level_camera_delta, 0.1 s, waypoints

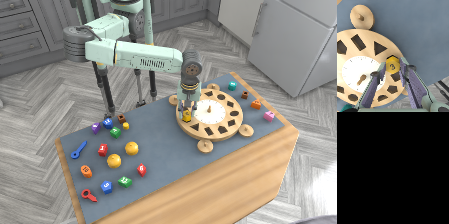R 74 765 663, 0 100 0, -99 0 12, 33. Base. Camera 838, 0 75 66, 100 0 0

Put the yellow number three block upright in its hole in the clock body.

R500503499500500500491 B499500500
